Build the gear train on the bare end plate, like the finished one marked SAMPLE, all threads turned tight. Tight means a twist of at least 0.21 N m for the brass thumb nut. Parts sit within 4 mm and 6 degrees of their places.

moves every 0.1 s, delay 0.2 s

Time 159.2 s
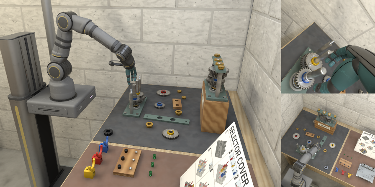C524 R483618550503600500535499594052t512507604i520571605m505572605e409537547

R457522455500504501500
R459523453500504501500
R465524450500504501500
R473524446500504501500
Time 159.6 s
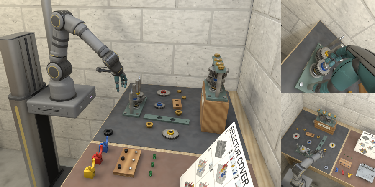C524 R469624536502600500539499592053t512507604i520572605m505572605e405536545

R483525441500504501500
R492524438500504501500
R497524437499504501500
R499524438499504501500
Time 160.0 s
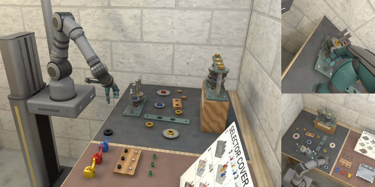C524 R462632517501600501544499590053t512507604i520572605m505572605e411539538

R500525440499504501500
R500526445500504501500
R500525458500504500500
R500522473
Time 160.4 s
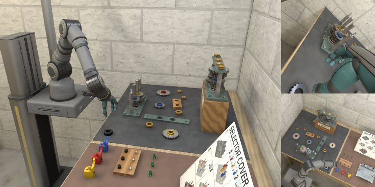C524 R462641495500600501548499588053t512507604i520572605m505572605e420547527

R500514487
R500507495
hold
hold
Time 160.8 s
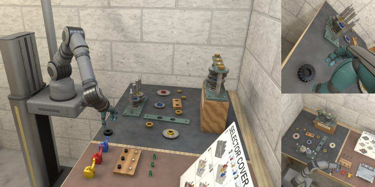C524 R462646491500600501550499587053t512507604i520572605m505572605e423552521

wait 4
R501499501
hold
hold
R500500500
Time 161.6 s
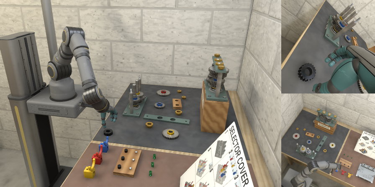C524 R462646491500600500550500587053t512507604i520572605m505572605e423552522

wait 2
R498511503
R495521507500500501500
R494530509
R494531509e510510496
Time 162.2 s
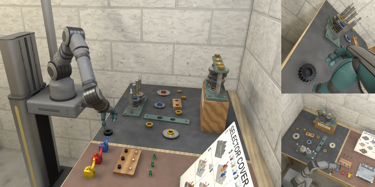C524 R461649491500600500550500587053t512507604i520572605m505572605e424553521

R496528507
R497522505499500500500
R499513502
hold
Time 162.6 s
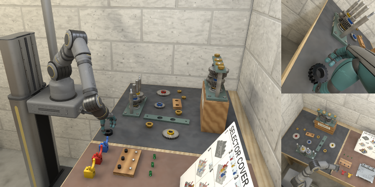C524 R460658494500600500550500587053t512507604i520572605m505572605e427556519

R500502500
Rt501504500i500497500m500497500
Rt501506500i500495500m500495500
Ri500495500m500495500
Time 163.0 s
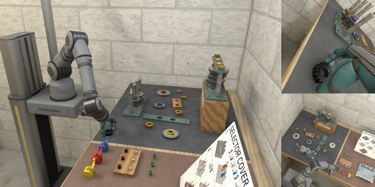C524 R459660494500600500550501587052t512507604i520572605m505572605e427556519

Rt500505500i500495500m500495500
Rt500504500i500495500m500495500
Rt500504500i500495500m500495500
Rt500499500i501500500m500499500
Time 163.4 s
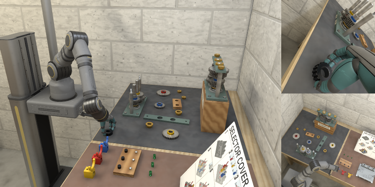C524 R459660494500600500550501587040t513513604i520565605m505565605e427556519

Rt500511498i500495499m500495498
Rt502524494i499490498m500489496
Rt503533490i498484497m499485495
Rt503531491
Rt503531490i498483496m499483495
hold
Rt503531490
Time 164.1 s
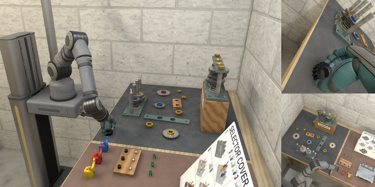C524 R459660494500600500550501587036t513516604i520564605m504564605e427556519

hold
hold
R500488500500502500500
R501474501500504500500
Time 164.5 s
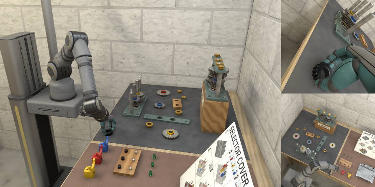C524 R459660494500600500550501587036t513515604i520563605m504563605e427556519

R502456504500508500500
R504443508500511500500
R507437515500513500500
R510436523501514500500t501532489
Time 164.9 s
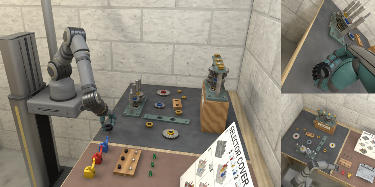C524 R460646496500600499558501582036t514515604i520563605m504563605e422549524

R513440532501515500500
R517446540501515500500
R520454548500515500500
R523462554500515500500
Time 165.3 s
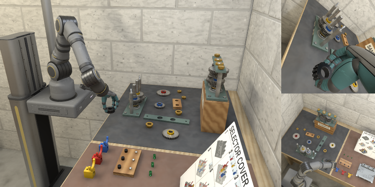C524 R464628504500600499569501572036t512515604i520563605m504563605e410539537

R525470559501515500500
R526477562501515500500
R527484563501515500500
R527488564500515500500
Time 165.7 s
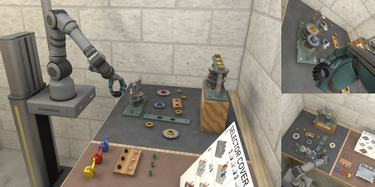C524 R472617523499600499580501559036t512515604i520563605m504563605e397535547

R528491564500515499500
R528492565501515499500
R528494565501515499500
R528496565501515499500
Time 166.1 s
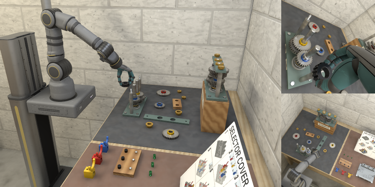C524 R481614544499600499589501545036t512515604i520563605m504563605e392535551

R527501563500515499500
R525506560501514500500
R520512548501512499500
R514515533501509499500
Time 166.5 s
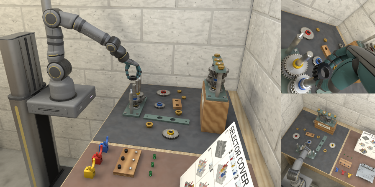C524 R490614565499600499596501529036t512515604i520563605m504563605e395535553

R508512517501506499500
R504507507
hold
hold
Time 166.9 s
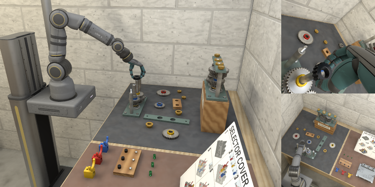C524 R494619574500600499598500521036t512515604i520563605m504563605e400535553

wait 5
R500500498
hold
hold
R500499499
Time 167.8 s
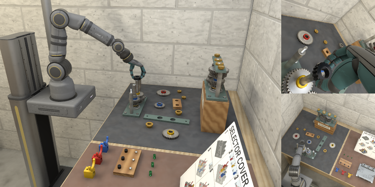C524 R494619574500600500598500521036t512515604i520563605m504563605e401535553

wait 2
R499502500
R499504500
R499507500
R500508500
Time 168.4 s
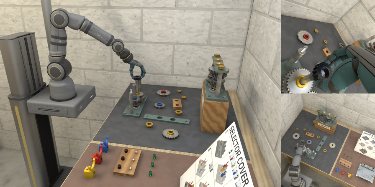C524 R494619574500600500598500521036t512515604i520563605m504563605e401535553

R500510500
R500513500
R500520499
R500527499
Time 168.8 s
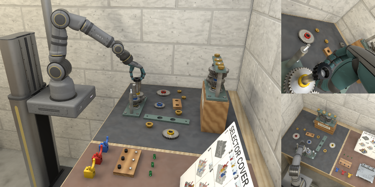C524 R493623574500600500598500521036t512515604i520563605m504563605e402536553

R500533499t504532489i498483496m501484495
R500535500
R500532499
R500526500
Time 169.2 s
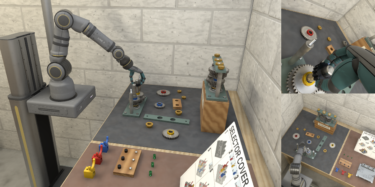C524 R493631574500600500598500521036t512515604i520563605m505564605e409537553

R500516499
hold
R499502499
hold
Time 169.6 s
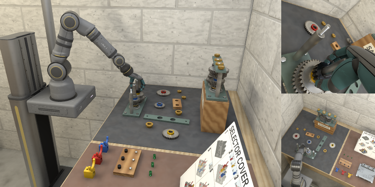C524 R494640574500600500598500521036t513515604i520563605m505564605e413538554

hold
hold
hold
Rt502523494i498488498m500489497
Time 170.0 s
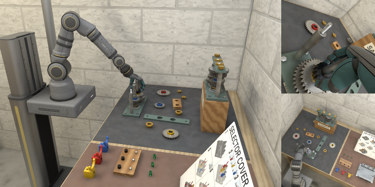C524 R493640574500600500598500521036t513515604i520564605m505564605e413538554

Rt500507499i499496499m500497499
Rt500499500i500501500m500501500
Rt500499500i500501500m500501500
Rt500498500i500502500m500502500
Rt500498500i500502500m500502500
Rt500493500i500506500m500506500
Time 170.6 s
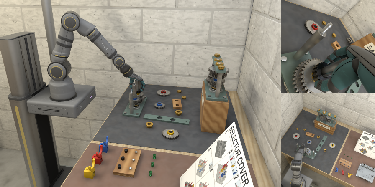C524 R493640574500600500598501521040t513513604i520566605m505566606e413538554

Ri500507500m500506500
Rt500496500i500504500m500504500
Ri500501500
R500498499
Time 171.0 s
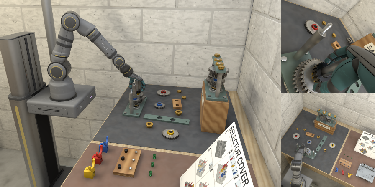C524 R493640574500600500598501521052t512507605i520572605m505572606e413538554

R500488499
R501474499
R502457499500501500500
R503445498500502500500t500497500i500503500m500503500
R509442496500503500500t500491500i500509500m500509500
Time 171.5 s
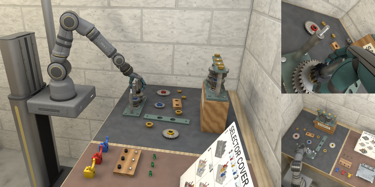C524 R493635574500600500598500521052t512507604i520572605m505572606e409537553

R517449493500504500500t500490500i500510500m500510500
R530469489501505500500
R540490485501506500500
R547514482500506500500t500499500
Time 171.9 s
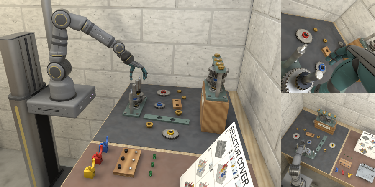C524 R497617573500600500598500517069t512499605i520580605m505580606e403536553

R550530481500506500500
R548542482500506500500
R544549483500507499500
R537555486500507499500
